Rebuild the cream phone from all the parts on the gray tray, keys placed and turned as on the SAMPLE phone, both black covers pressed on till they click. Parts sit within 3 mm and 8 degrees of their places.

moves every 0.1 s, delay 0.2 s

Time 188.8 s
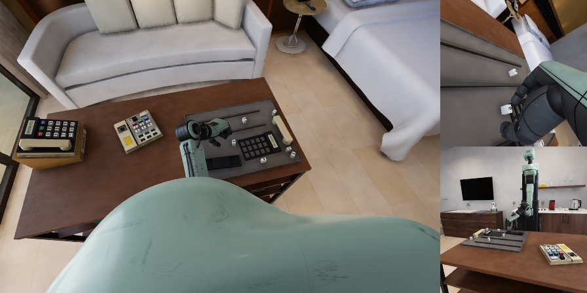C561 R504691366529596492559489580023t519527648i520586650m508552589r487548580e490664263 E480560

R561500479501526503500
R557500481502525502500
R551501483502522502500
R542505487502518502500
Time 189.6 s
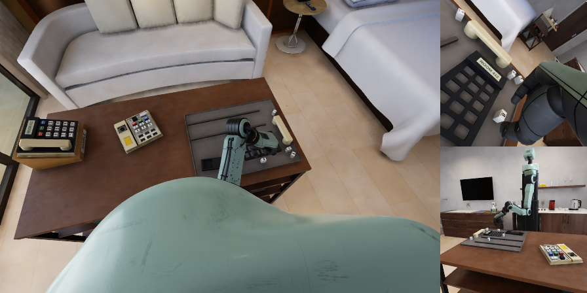C561 R549693349508598484597497526023t519527648i520586650m508552589r487548580e498663266 E480560

R500503500
hold
hold
R501509499t500501500i500499500
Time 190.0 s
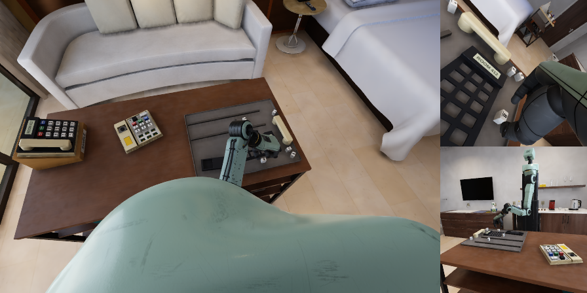C561 R551697348508598484597496523023t519527648i520586650m508552589r487548580e498663265 E480560

R502517498t500504500i500495500
R502517498t500508500i501492500
R501513498t500510500i501489500
R500507498t500501500i500498500
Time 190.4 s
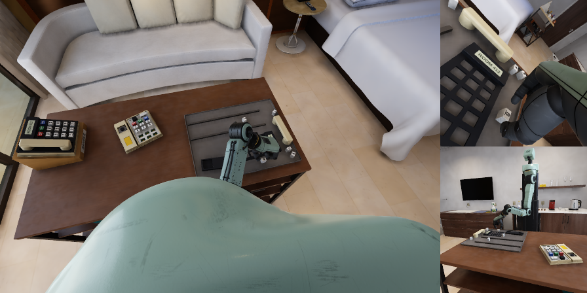C561 R551701348508598484597496523022t519528648i520585650m508552589r487548580e498663264 E480560

Rt500504499i500495499m500500499r500500498
Rt500500501i500498500m500500501r500501500
Rt500503500i500496500
Rt500503500m500500501r500500501
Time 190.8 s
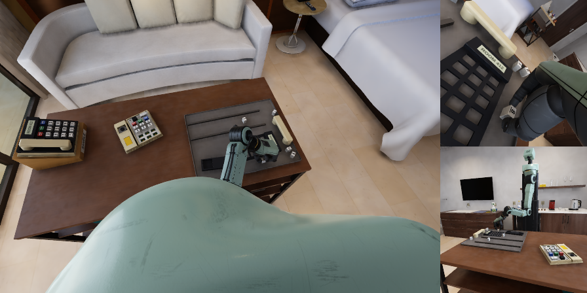C561 R551704347508598484597496523011t519534648i521577650m508552589r487548579e497664263 E480560

hold
Rt501507498i501494498m500500497r500500497
Rt501511497i502489497m500499496
R500498500t501511497r500500496
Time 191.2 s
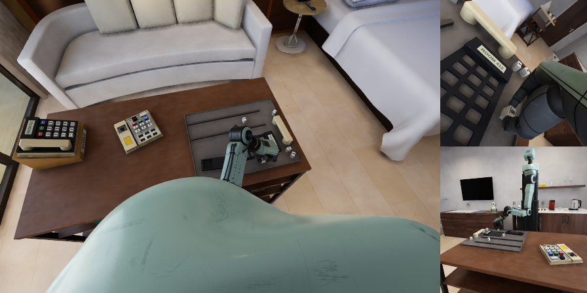C561 R551704347508598484597496523008t519536649i521575650m508552590r487549580e497664263 E480560

R500495500t501512497i502488497m500500496r500500497
R500487500m500500496r500500497
R498478501500499499500m500500496r500500497
R491470503499493500500m500500496r500501497
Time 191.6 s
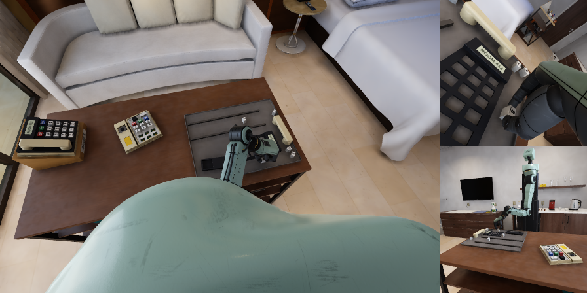C561 R551703347508598484597496523006t520538648i521574650m508552585r487549575e497664263 E480560

R482467505499486501500
R472474507498478501500m500500496r500501497
R463484509496471501500
R459493511496468500500m500501497r500501497
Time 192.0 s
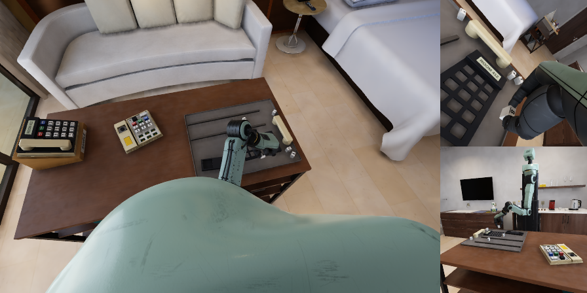C561 R547691349510598485594496534006t520538648i521573650m508552580r487550572e497663264 E480560

R459499512497467500500
R459501512496467501500
R459501512496467500500m500501499r500501499
R458501512497466500500
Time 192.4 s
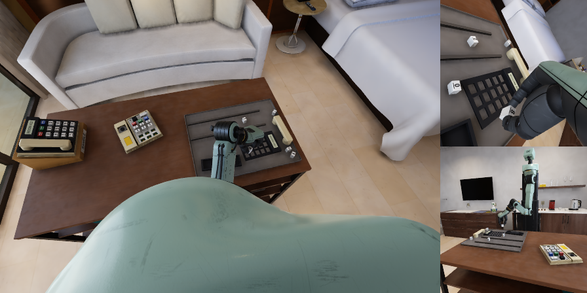C561 R531686354518597485568499573007t520538648i521573650m508553577r486551569e494664258 E480560

R458501513497466500500
R458501513498466499500
R457501513498467499500
R456501514498467499500
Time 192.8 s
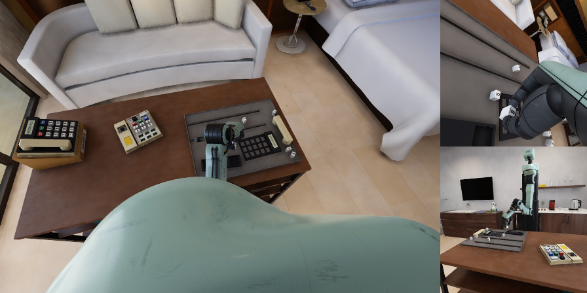C561 R513686360525596490523504597007t520538648i521573650m508554576r486552568e493665257 E480560

R456500514498466498500
R455501514498466498500
R453501514499467498500
R452501514500467498500
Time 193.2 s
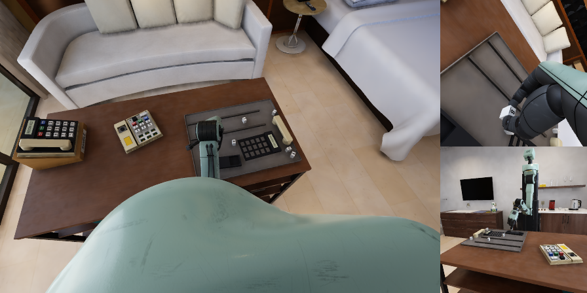C561 R494686366532595502472508596007t520538648i521573650m508554576r486552568e492664260 E480560

R451501514500466498500
R449501514500466498500
R447500514500466498500
R445501513501466498500
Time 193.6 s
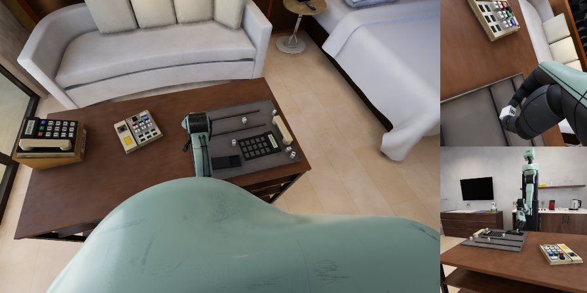C561 R473687373532593517429511570007t520538648i521573650m508554576r486552568e490663268 E480560

R443501512502467498500
R440500511502467498500
R438500511502466499500
R438501510502467499500
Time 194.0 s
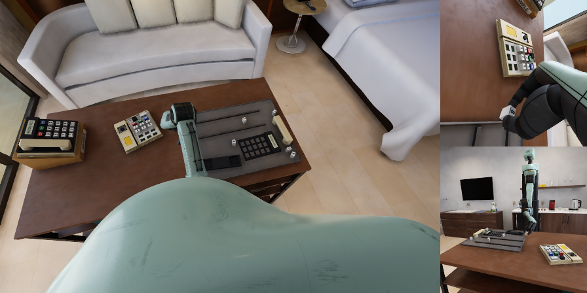C561 R448687380524591533405515526007t519538648i521573650m508554576r486552568e484659280 E480560

R438502508502469499500
R443505506502472500500t502512497
R452509504502476501500
R466517502501483501500
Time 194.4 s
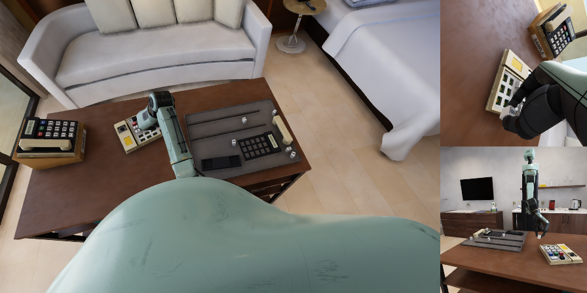C561 R420687385508589544404519478007t519538648i521573650m508554576r486552568e474651294 E480560

R479523501500490501500
R490522501500496501500
R498517501
R501510499
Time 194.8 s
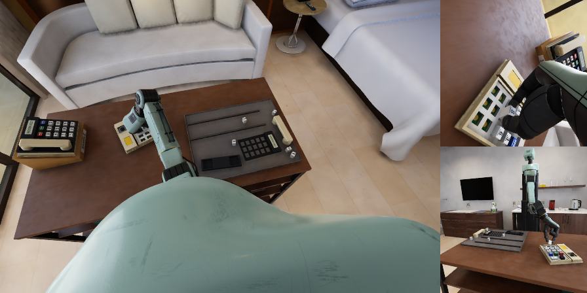C561 R404694387496589546414520453007t520538648i521574650m508554576r486552568e467644301 E480560

Rt502511497i501489496
R500500500
hold
R500500500500499500500
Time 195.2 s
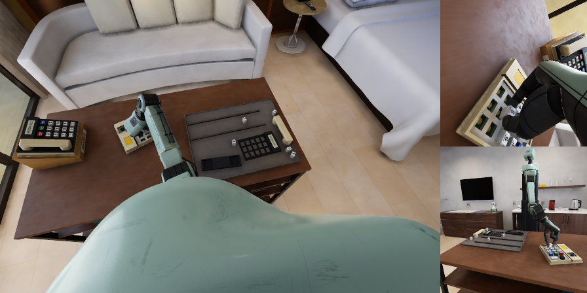C561 R403699387495588546414520453007t520538648i521573650m508554576r486552568e466644301 E480560

R500502500500498501500
R500504501499498502500
R500505501499498502500
R500504500
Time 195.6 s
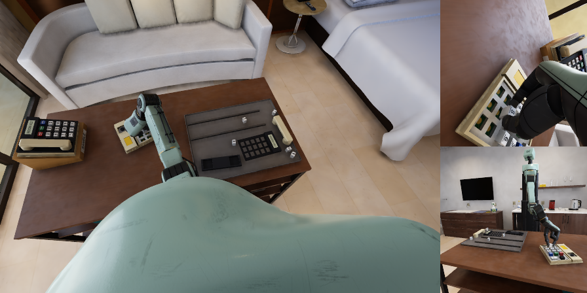C561 R403699387494588546415519452007t520538648i521573650m508554576r486552568e467644302 E480560

R499503499
R499501498
R500500498499500500500
R500501498497500500500
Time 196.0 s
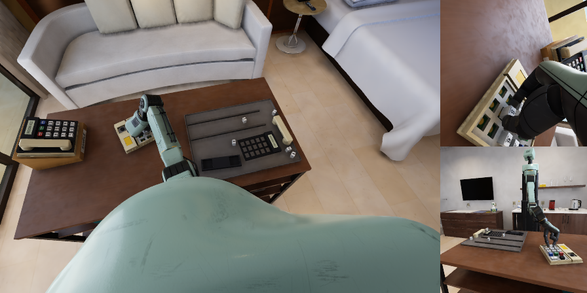C561 R403701387491589545415517450007t520538648i521573650m508554576r486552568e467644302 E480560

R500501502493500502500
R501501505488500503500
R501501506487500503500
R501502505488500502500
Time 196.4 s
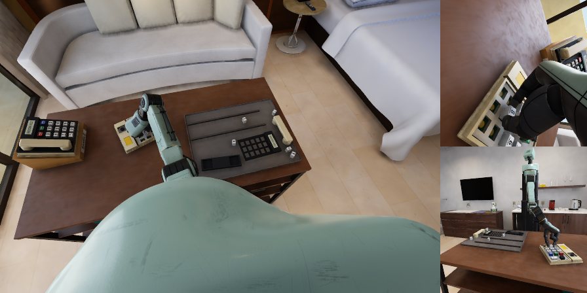C561 R403701387490591541415513449007t520537648i521573649m508554576r486552568e467642305 E480560

R501502505489500501500
R501500503492500500500
R500499501497500500500
hold
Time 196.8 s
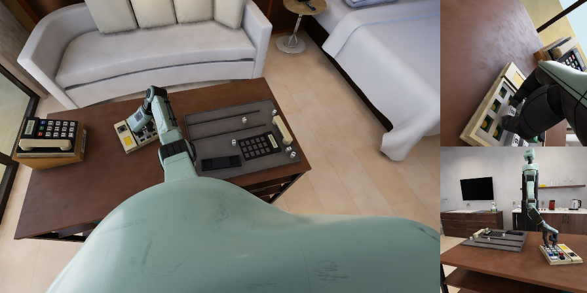C561 R403703388487596523415501448007t520537648i521573649m508554576r486552568e465631317 E480560

hold
R500500500t501511497
R500501500t501505499i501495499
Rt500499500i500501500
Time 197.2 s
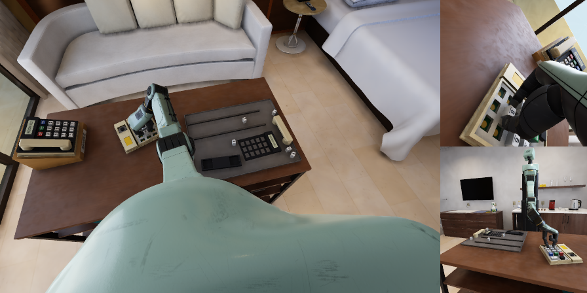C561 R403702388487597520415499448007t520537648i521573649m508554576r486552568e464628319 E480560

R500500500
Rt500499500i500501500
R500498500
R500496500t500498500i499502500
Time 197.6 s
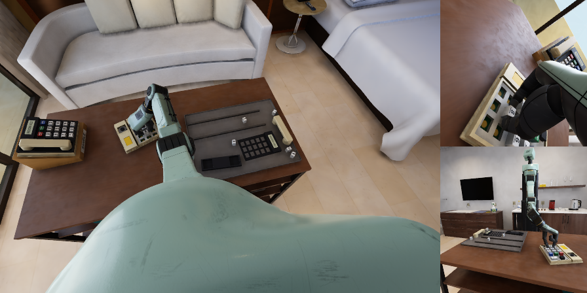C561 R403703388487597520415499448010t520536649i521575650m508554576r486552568e464628319 E480560

R500493500t500494500i499506500m500500502r500499502
R500487500i499507500m500501505r500498506
R501483500m500499505r500497508
R503480500500502500500m500499508r500498508
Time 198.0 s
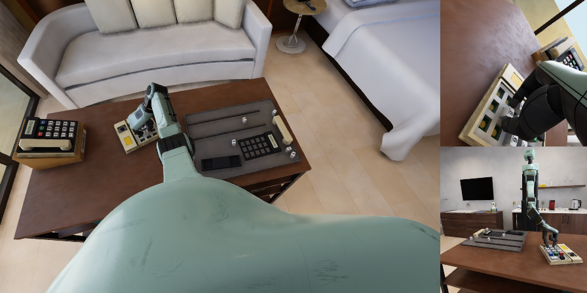C561 R403701388487597520415499448013t520533649i521577650m508554576r486551568e465629318 E480560

R507480501500505500500m500499505r500499506
R517486503499512500500m500501504
R528493506498519500500m500500503r500500502
R537499507497525500500
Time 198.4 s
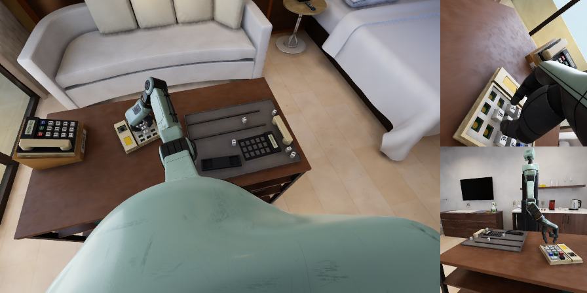C561 R405692389488597521413500451019t520530649i520583650m508553584r487548578e466632316 E480560

R541500507498528500500m499500502
R541500507498530499500m499500502
R541500507498530500500
R540501507498530500500m500500502
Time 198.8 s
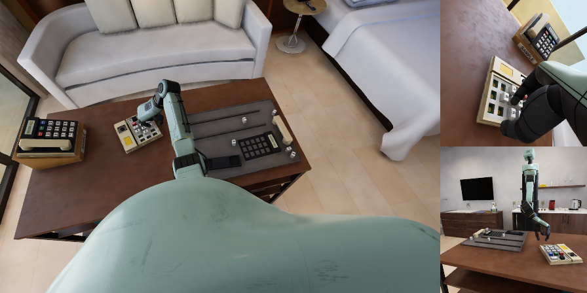C561 R420690391495598521401498485019t520529649i520583650m508553587r487548579e475643307 E480560

R540501507498530500500
R540500507498530501500
R539500507498530501500
R539501507499530500500
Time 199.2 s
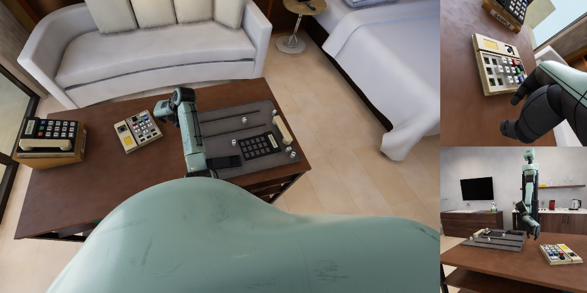C561 R438690394504598517405498531019t520529649i520583650m508553589r487548580e483651297 E480560

R539501507499530500500
R538500507499530501500
R538500508499530501500
R539501507499530501500
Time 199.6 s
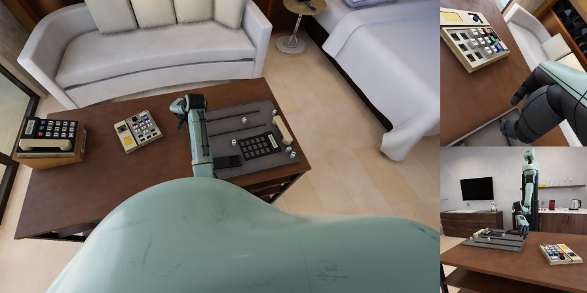C561 R456691396508599511429498571020t520529649i520583650m508553589r487548580e487655289 E480560

R539500507500530501500
R539500507500530501500
R538500507500529501500
R538501508500529501500
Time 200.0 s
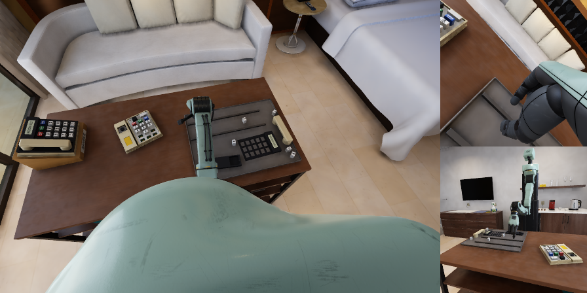C561 R474690399509599506469497595020t520529649i520583650m508553589r487548580e490657286 E480560

R539501508500530501500
R540500507501530501500
R540500507501530501500
R540500508501530500500
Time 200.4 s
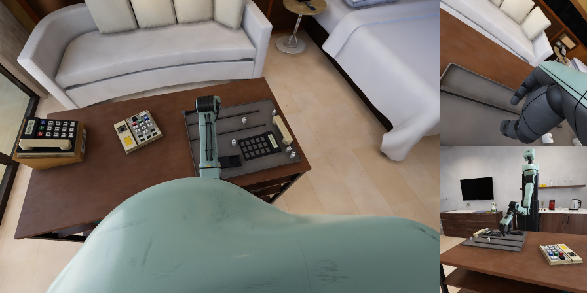C561 R491690402507600502514497599020t520529649i520583650m508553589r487548580e491656287 E480560

R541500508501530500500
R541500508501530501500
R541500507501530500500
R539500506501527500500
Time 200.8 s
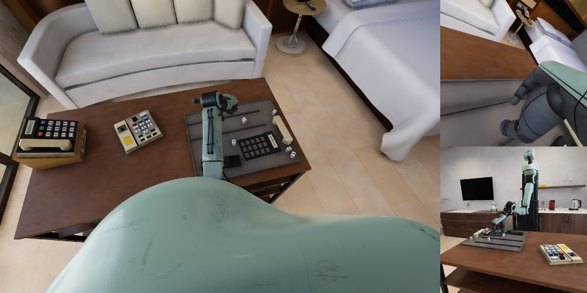C561 R509690405505600501557496582020t520529649i520583650m508553589r487548580e493654293 E480560

R535501506501524500500
R529506505501520499500
R523511503501516499500
R513514502500509499500
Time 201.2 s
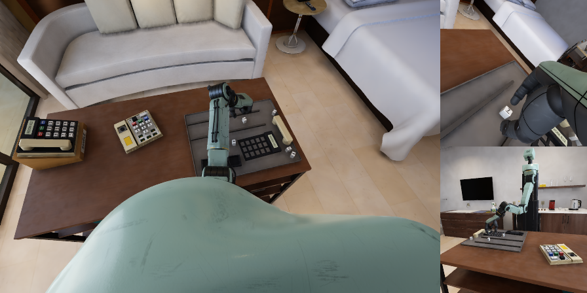C561 R526691407503600502586496551020t520529649i520583650m508553589r487548580e496648302 E480560

R504514501500503499500
R500509500
R500503500500500500500
R500500500
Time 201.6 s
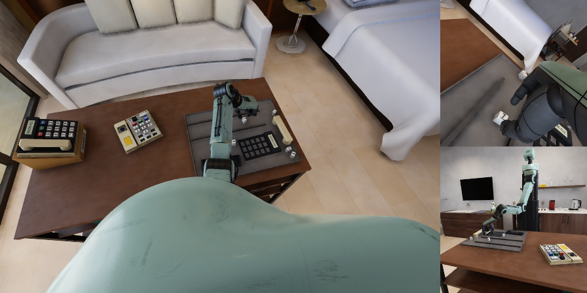C561 R533696408504600502593495537020t520529649i520583650m508553589r487548580e497645306 E480560

hold
R499501500t500502500i500499500
R500509500t499505500i500495500
R500517500500501500500t500508500i501492500
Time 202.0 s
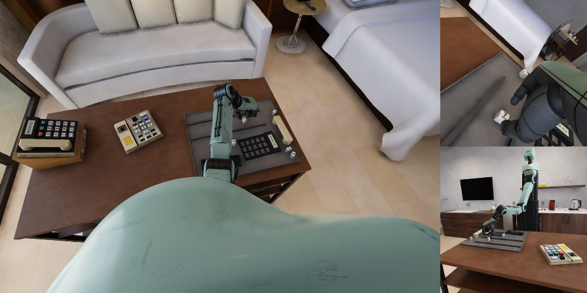C561 R533697408504600502593496537020t520529649i520583650m508553589r487548580e497645306 E480560

R501517500t500510500i501489500
R500512501t500502500i500498500
R500506500t500506498i501494498m500500498r500500498
Rt499501500i500498500m500499500r500500501
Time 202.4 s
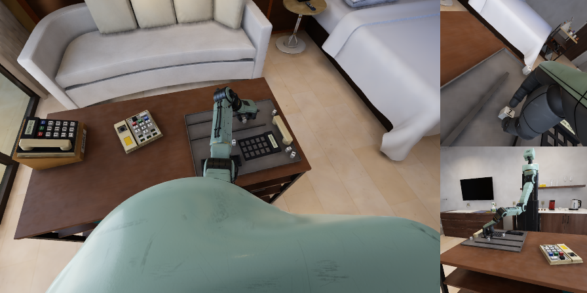C561 R533703408504600501593496536008t520537649i521576650m508553590r487548580e497645306 E480560

R500500500t500503500i500497500r500500501
Rt501500500i500501500m500500501r500500501
Rt501505498i501496498m500500497r500500497
Rt501510497i501491497m500500496
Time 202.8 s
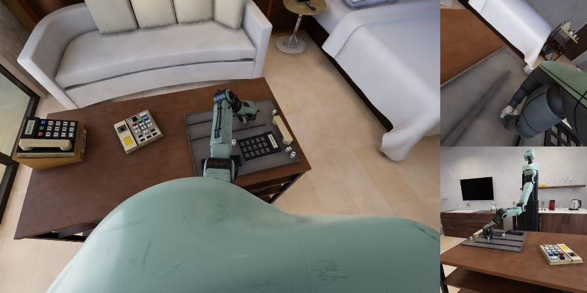C561 R533704408504600502593496536004t519539649i521572650m508552589r487548580e497645307 E480560

Rr500500496
Rt500510497i501491497m500500496r500500496
R500498500t501510497i502490497m500500496
R500495500m500500496r500500497
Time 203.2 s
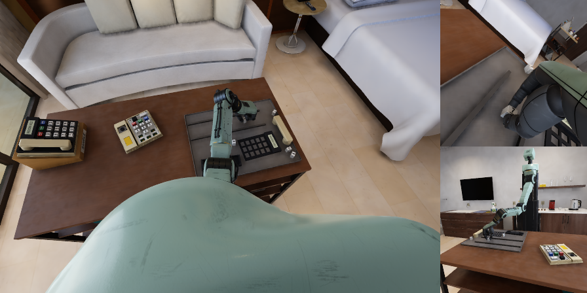C561 R533705408504600502593496536002t520541648i521571649m508552586r487548577e497645306 E480560

R500487500m500500496r500501497
R498479499i501490497m500500496r500501497
R489472498500497499500
R478469496499493498500m500500497r500501497
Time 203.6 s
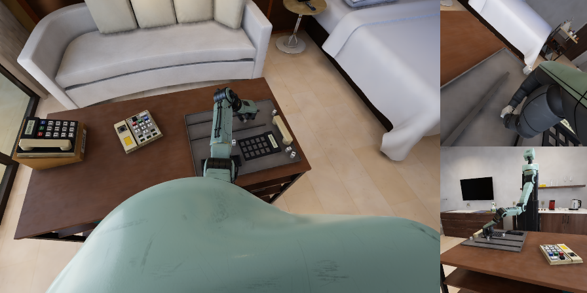C561 R533702408504600502593495536002t520541648i522571649m508552581r487549572e497645306 E480560

R463473493499488498500
R449482490499483497500m500501498r500501498
R442492488499480496500r500502499
R440498488499479496500
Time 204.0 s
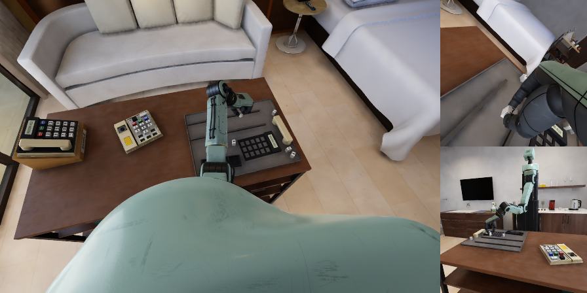C561 R523689407506600502589494546002t520541648i521571649m508553577r487550569e494648303 E480560

R439501488500478496500
R439501487501478496500
R440501486501478496500
R440501487501477496500
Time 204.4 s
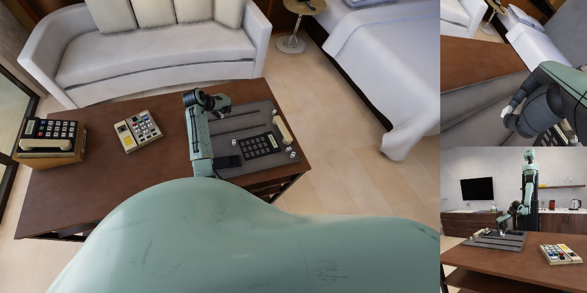C561 R497687402512599505569488571002t520541648i521571649m508554576r487552568e486654292 E480560

R440502487501477496500
R440501487502477497500
R440501487502477497500
R440501487503477497500
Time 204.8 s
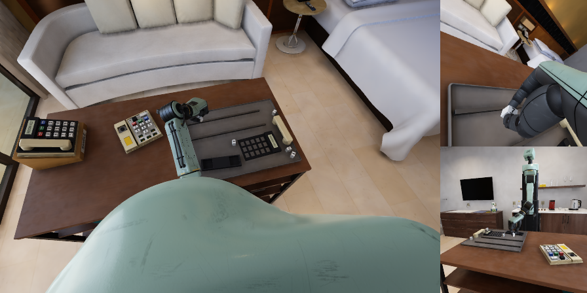C561 R471687397517598511540483590002t520541648i521571649m508554576r487552568e480657283 E480560

R440501487503477498500
R440501487503477498500
R441501487503477499500
R441501487503478499500
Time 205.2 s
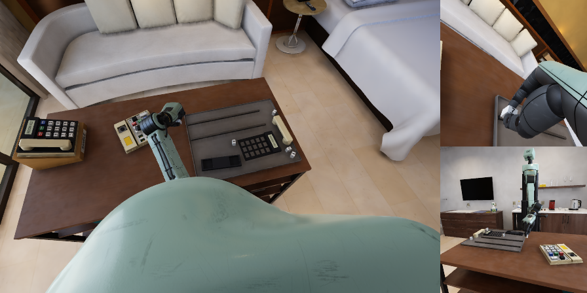C561 R444687392517596521505478597002t520541648i521571649m508554576r487552568e476659276 E480560

R441501488504478499500
R442502488504479500500
R448506488503481500500
R456511490503484500500
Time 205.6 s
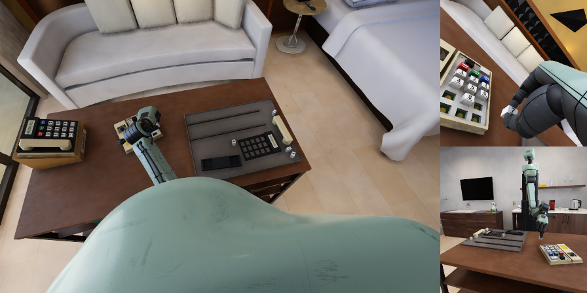C561 R417687387511594531472473592002t520541648i521571649m508554576r487552568e472659274 E480560

R470518493502489501500
R482524496501494501500
R493523498
R498517499500499501500
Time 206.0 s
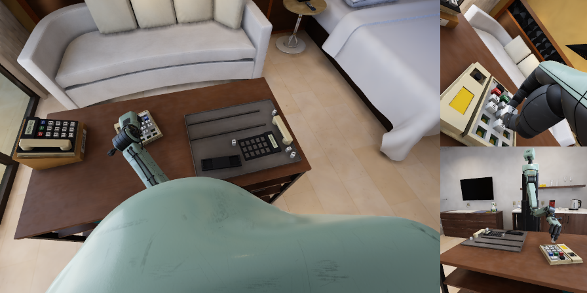C561 R398691383505593537451470582002t520541648i521571649m508554576r487552568e469658274 E480560

R500509500
hold
hold
R500503499501501501500
